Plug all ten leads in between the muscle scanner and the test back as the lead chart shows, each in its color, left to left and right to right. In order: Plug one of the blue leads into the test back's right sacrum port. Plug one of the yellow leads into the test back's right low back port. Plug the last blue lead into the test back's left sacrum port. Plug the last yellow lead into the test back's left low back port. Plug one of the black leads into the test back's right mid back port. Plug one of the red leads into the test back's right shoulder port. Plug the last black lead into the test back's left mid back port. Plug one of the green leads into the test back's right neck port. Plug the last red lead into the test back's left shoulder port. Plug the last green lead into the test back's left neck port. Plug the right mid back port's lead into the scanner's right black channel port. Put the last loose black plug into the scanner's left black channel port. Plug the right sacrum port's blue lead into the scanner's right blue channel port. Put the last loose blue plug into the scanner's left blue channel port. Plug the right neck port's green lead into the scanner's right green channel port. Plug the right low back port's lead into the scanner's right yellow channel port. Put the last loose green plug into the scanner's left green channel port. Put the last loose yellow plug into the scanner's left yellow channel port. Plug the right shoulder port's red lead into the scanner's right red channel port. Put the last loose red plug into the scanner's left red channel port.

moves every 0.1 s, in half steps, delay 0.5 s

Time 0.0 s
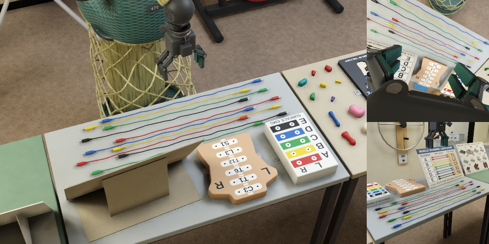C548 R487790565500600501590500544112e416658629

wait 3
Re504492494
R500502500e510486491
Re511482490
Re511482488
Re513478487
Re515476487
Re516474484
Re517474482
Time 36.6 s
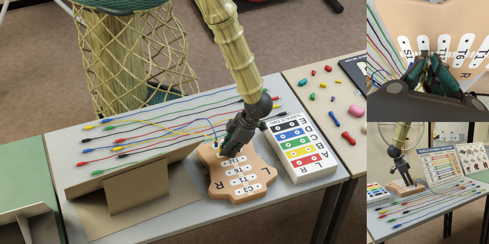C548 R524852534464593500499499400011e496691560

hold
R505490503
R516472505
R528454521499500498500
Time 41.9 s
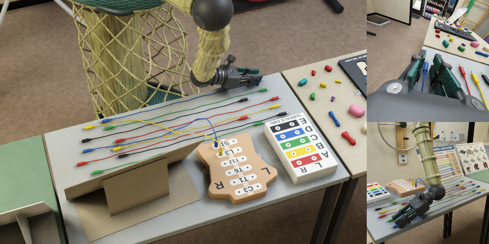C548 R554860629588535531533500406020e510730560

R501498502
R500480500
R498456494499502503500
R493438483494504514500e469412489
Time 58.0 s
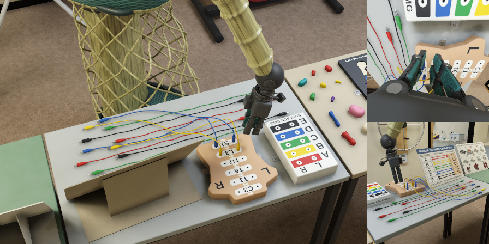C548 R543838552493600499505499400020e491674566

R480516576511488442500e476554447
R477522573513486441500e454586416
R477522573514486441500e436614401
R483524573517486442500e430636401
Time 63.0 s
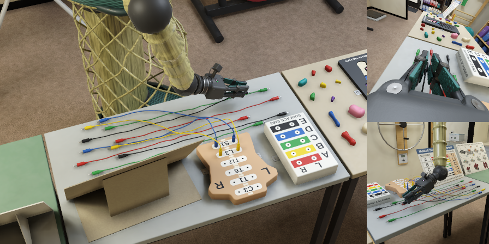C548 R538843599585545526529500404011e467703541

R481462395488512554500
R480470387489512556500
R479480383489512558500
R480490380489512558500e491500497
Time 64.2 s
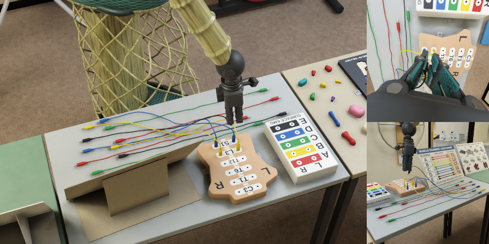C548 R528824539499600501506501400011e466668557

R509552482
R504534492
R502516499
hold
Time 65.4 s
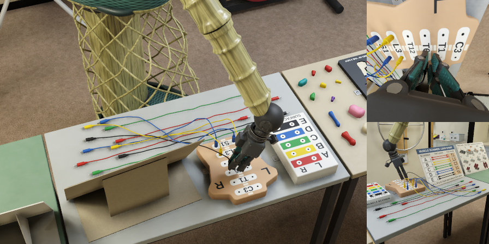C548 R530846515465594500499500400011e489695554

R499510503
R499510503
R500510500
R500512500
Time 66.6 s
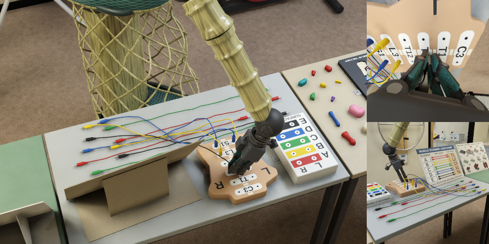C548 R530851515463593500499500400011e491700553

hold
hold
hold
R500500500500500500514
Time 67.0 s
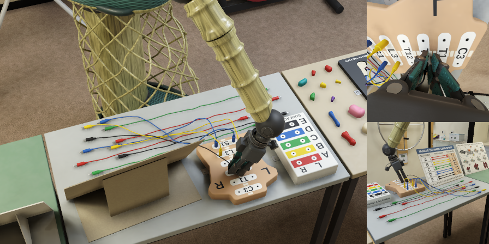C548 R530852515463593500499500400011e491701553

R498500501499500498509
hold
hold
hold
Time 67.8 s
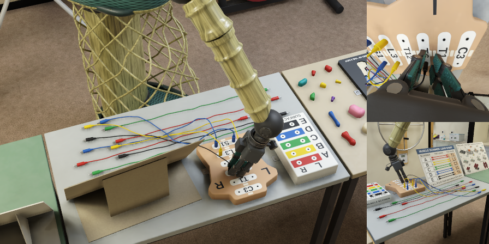C548 R530852515464593501498500400020e491700553

R517416545500492466500e428404504
R506426559503488451500e388406492
R496444573504486442500
R492464585506486439500
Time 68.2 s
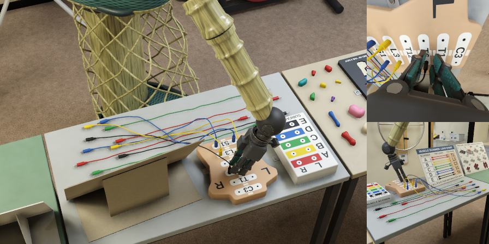C548 R533847515465594500499500400020e489695554

R488484594508486439500
R488500599509486438500
R485514597512486439500
R485524595514486439500
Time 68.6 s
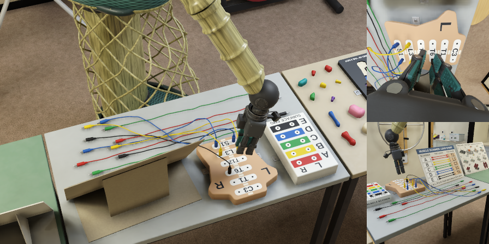C548 R536830526493600499506499400020e467675553

R487534588514486441500e377616432
R488542580515486443500e387640436
R491546570514488447500e416640447
R494544559512490454500e463616464
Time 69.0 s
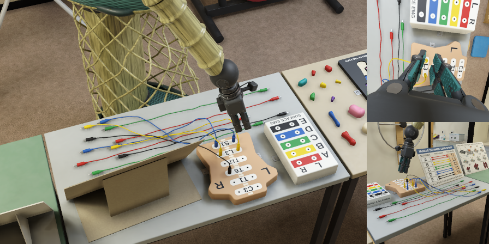C548 R534827546538592505516499401020e443674547

R497542549512490460500e511590475
R498546545514490464500e553574483
R503558543512494471500e600562491
R510566539508496479500e628560501
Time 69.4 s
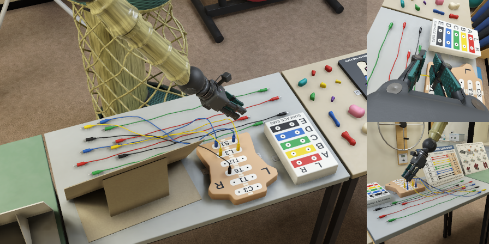C548 R531834564571567519526500403020e424699535

R517558528503496489500e602552505
R516544518e556540503
R507522510
R501506504500502500500
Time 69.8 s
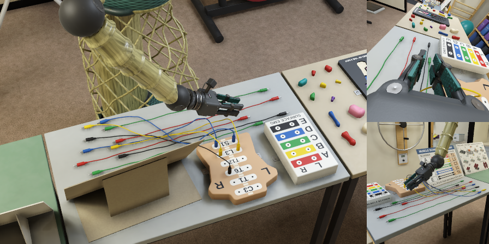C548 R531844575586542529532500405020e434714531

R500500500
hold
hold
R504502499
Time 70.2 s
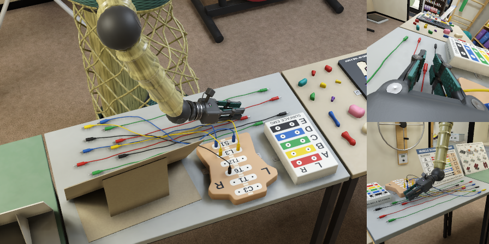C548 R534855580588535532534500406020e449723532

R508504498
R508506499
R509508501
R507508502
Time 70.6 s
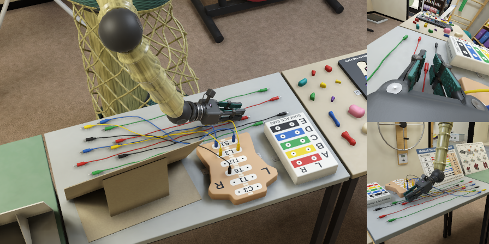C548 R534855580588535531533500406020e449723532

R507508502
R507508502
R507508502
R505508503
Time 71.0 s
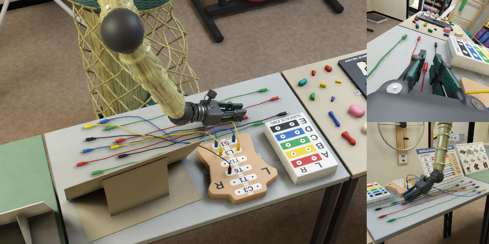C548 R536857580588535531533500406020e451725532

R507508502
R507508502
R501500502
hold
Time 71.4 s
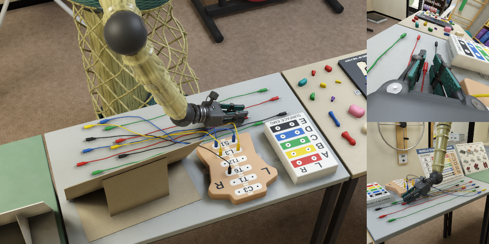C548 R537859580588535531533500406020e453726532

hold
hold
hold
hold
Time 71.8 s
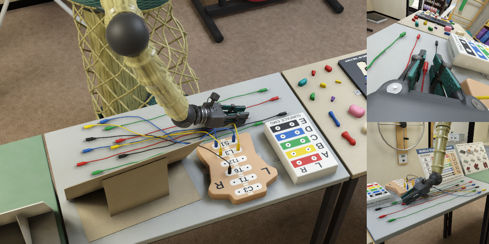C548 R538860580588535531533500406020e453727532

R500498500500502500480
hold
hold
hold
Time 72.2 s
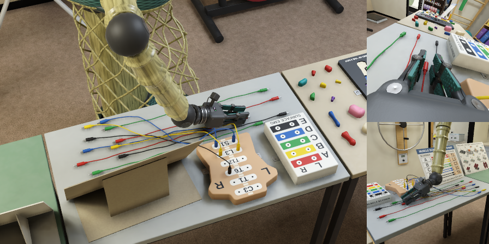C548 R538860580588535531533500406020e453727532

R501494502
R500474500
R501452496499500503500
R500440487495502512500e454430500
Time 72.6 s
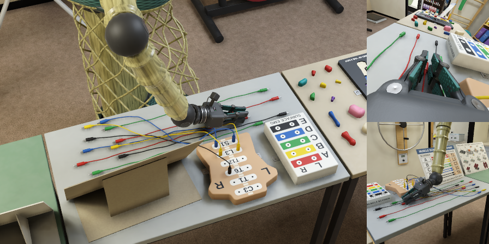C548 R538860580589535530532500405011e453727532

R499436484493504523500e456412508
R497436478490506528500e479394519
R495444466490508533500
R497450457489508537500
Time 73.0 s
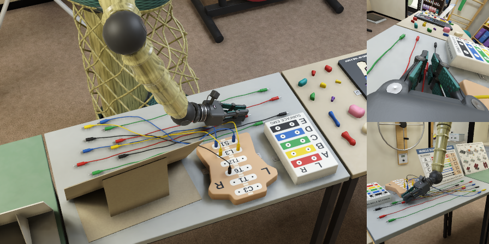C548 R538854579588536530532500405011e450722532

R495450447488508542500e515382548
R490452430487510550500e510386551
R486458412487514557500e498410545
R488470409488514554500e477456520
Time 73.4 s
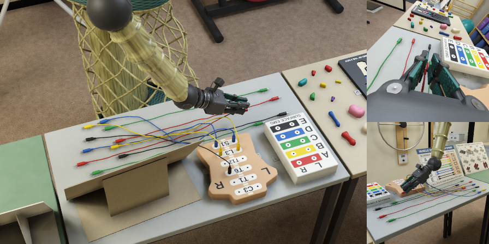C548 R537841574581554524528500404011e444701536

R488480409489512552500e470492499
R486488399490512554500e499504498
R486494397491512557500
R491500394492514561500
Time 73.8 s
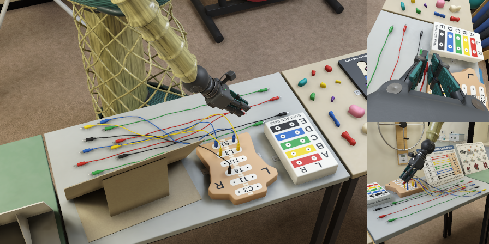C548 R535831559557581512520500402011e443678545

R495506392493514563500
R500520397494512561500
R507534403495512556500e646558516
R512548420496510545500
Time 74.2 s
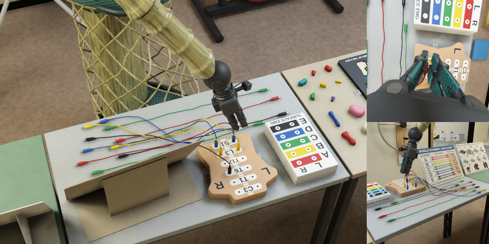C548 R531828538522598503512501401011e441679544

R521560441497506528500
R517560461498502513500
R510552478
R506536492497498499500
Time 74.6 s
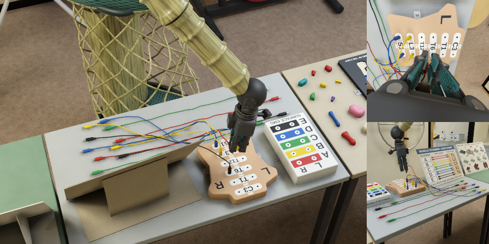C548 R530832515478597501501501400011e466688546

R502516499
hold
hold
hold
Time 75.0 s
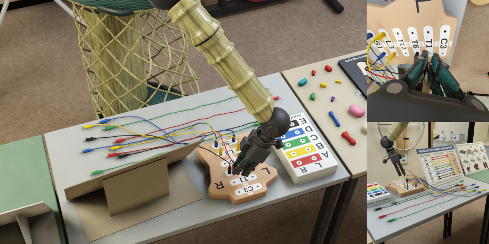C548 R533844506464593501498501400011e480703546

hold
hold
hold
hold
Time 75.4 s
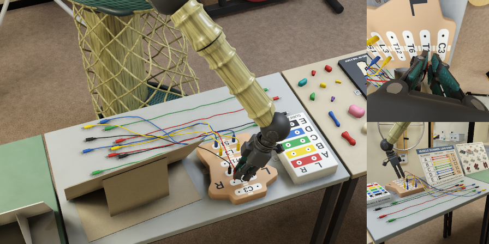C548 R534846505465594500499500400011e481704546

hold
R501502502
R499506503501500502500
R499510503
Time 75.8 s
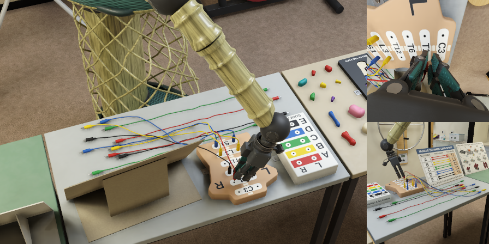C548 R534846505465594500499500400011e481704546

R500510500
R500510500
R501510502
R501510502
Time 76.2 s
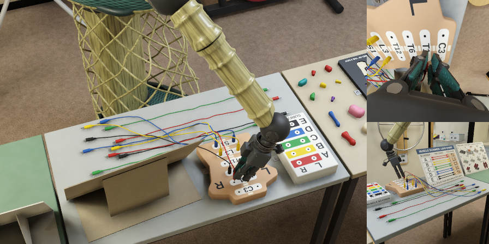C548 R534847506464593500499500400011e481705546

R501510502
R499512503
R499512503
R499514503
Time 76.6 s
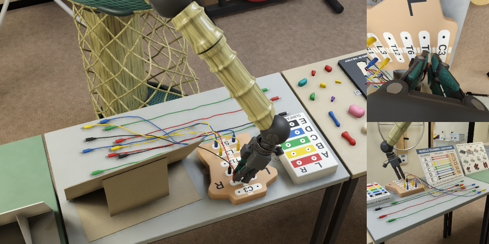C548 R534849505464593501499500400011e482707546

R499516503
R498518501
R500518500
R500500500500500500500
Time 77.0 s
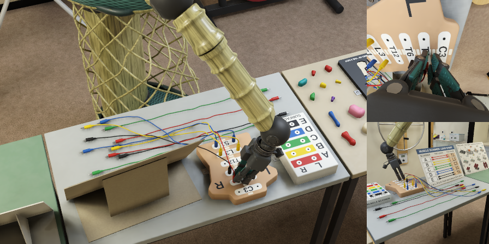C548 R534851505464593500499500400011e483708546

R500500500499500498500
hold
hold
hold
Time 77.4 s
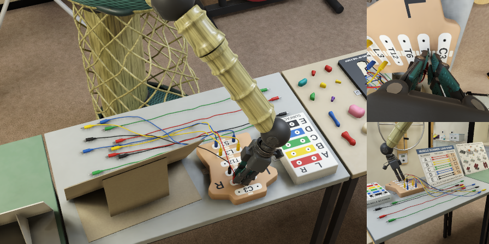C548 R534852506463593500499500400011e484710546

hold
R498500501500500500514
R498500501500500500509
hold
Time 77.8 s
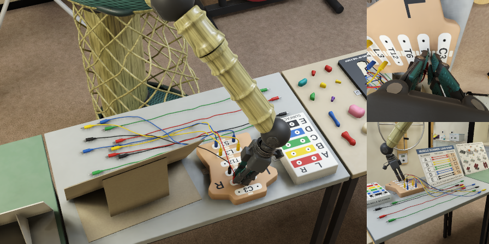C548 R534852505464593500499500400011e483709546

hold
R503494503
R514476506
R528458514501500496500
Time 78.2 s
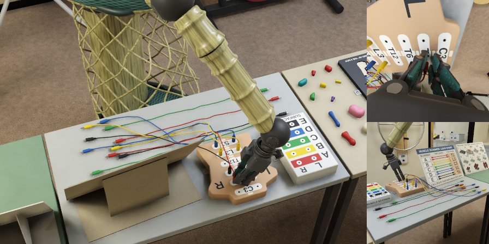C548 R534852505463593500499500400024e483709546

R541444535501498489500
R546442559500494479500
R542454579500492460500e442428498
R536472591503490444500e416436487
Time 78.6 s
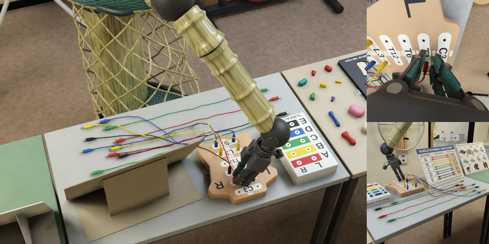C548 R535850506464593500499500400020e483708546

R531488597505486437500
R529500598507486437500
R530506600509488436500
R530510600509488436500e453504484
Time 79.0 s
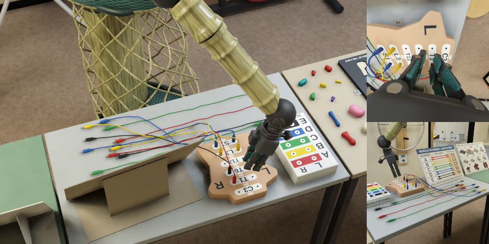C548 R544839517480598499503500400020e476695547

R527512603511486437500e484512490
R527514605513486437500e498530488
R526520601515486436500e489566472
R527526596516486438500e483602459
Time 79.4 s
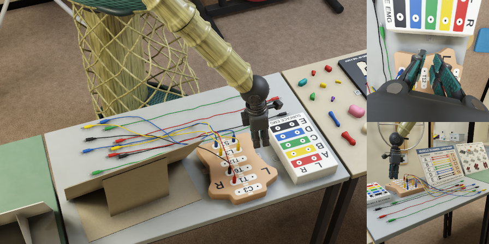C548 R551838538527596503512500401020e459689543

R528530592518486438500e515612470
R530534587517488442500e558606490
R535542581514492458500e563600499
R537546568508494474500e558590504
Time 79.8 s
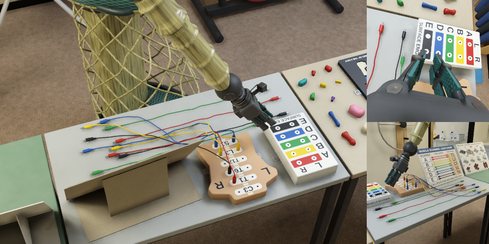C548 R558841560566574515522500403020e459694541

R528542541e544564507
R521534519501500496500
R513522506
hold
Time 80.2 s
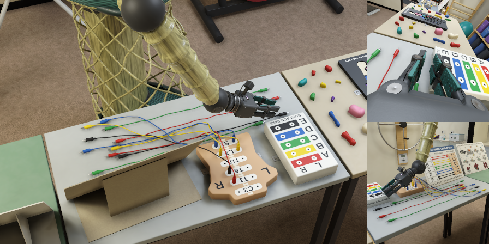C548 R565848579587541528530501405020e468716538

R501500502
hold
hold
R504504499
